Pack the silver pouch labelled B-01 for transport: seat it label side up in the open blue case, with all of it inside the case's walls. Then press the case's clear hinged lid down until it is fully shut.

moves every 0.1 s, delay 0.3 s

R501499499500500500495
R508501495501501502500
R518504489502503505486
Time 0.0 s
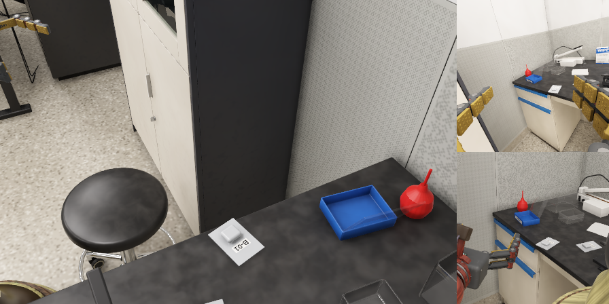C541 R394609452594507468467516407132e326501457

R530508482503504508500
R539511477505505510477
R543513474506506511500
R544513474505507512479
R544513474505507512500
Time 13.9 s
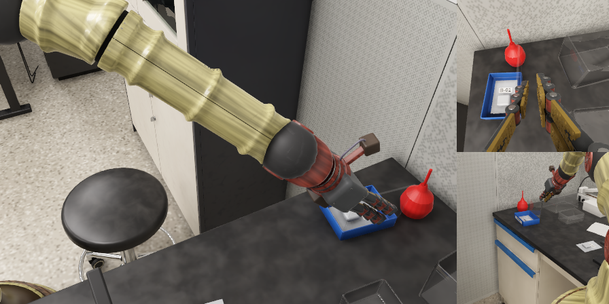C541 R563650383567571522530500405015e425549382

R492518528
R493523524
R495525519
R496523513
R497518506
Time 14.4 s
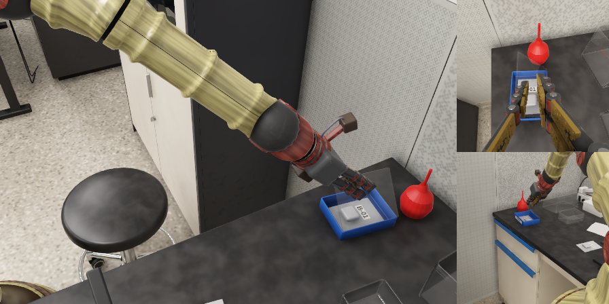C541 R559656403567571522531500405015e425547392

R497511502
R497507501
R497504500
hold
R497500499
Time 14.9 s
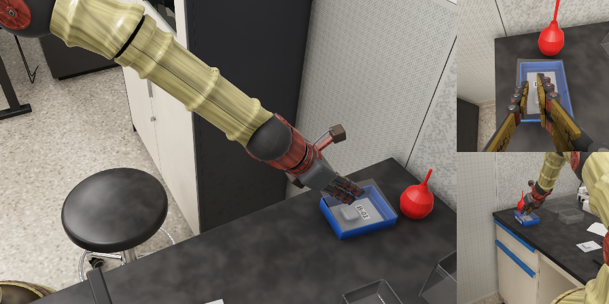C541 R559667409567571522531500405015e427556395

hold
hold
R494487499500500500511
R489474497500500500536
R482461494
R474457491500500500540
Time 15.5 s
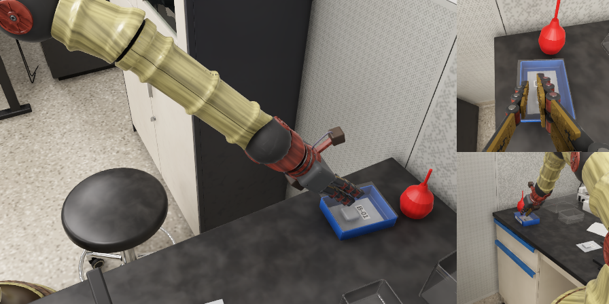C541 R559669409567571522531500405015e427557395

R470457490500500500540
R469462491500500500540
R474470493500500501540
R481478495500499501540
R490488497500499501540
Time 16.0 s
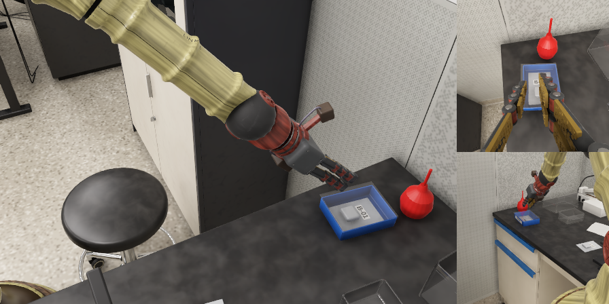C541 R551653406568570521530500405022e419537394

R495496498500500500538
R498499499500500500500
hold
hold
hold
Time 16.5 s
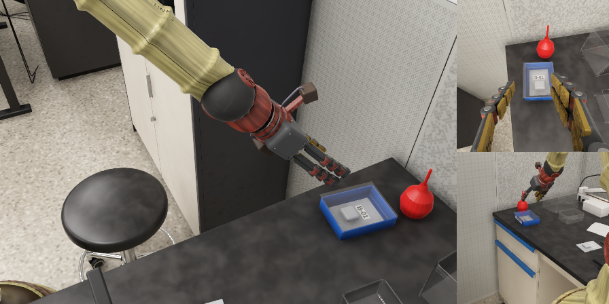C541 R542642404568571521530500405070e413526392

hold
hold
hold
hold
hold
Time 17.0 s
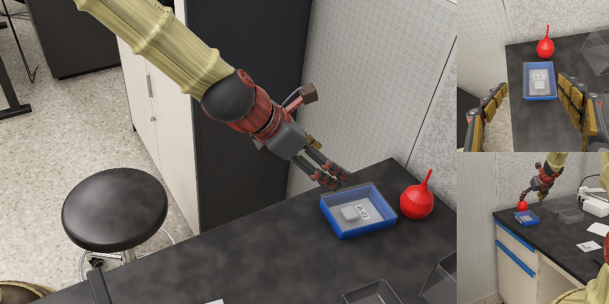C541 R542642404567571522531500405090e413526392

hold
hold
hold
hold
hold
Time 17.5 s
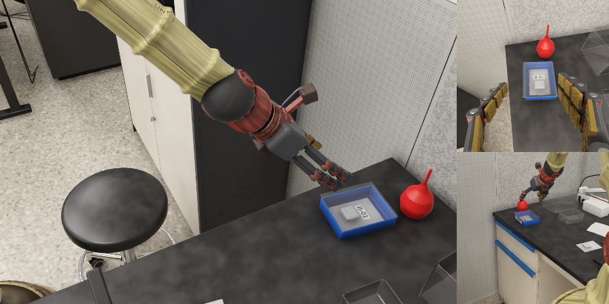C541 R542642404567571522531500405090e413526392

done
